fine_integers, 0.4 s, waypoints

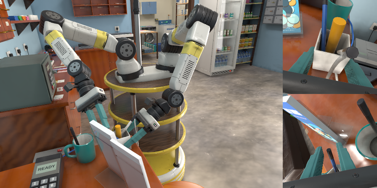R 583 -379 906, 75 16 -64, -30 -78 -55, 30. L 548 -293 809, 6 -85 -53, -100 -8 0, 62. Camera 1155 -403 1270, -88 27 -40, 32 95 -5
58334,-37927,90579,-24210,7185,-10371,3005,54823,-29311,80881,16780,-15511,9275,6189

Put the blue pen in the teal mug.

59152,-36021,87485,-24306,7070,-10308,3005,54824,-29316,80795,16776,-15524,9289,5489
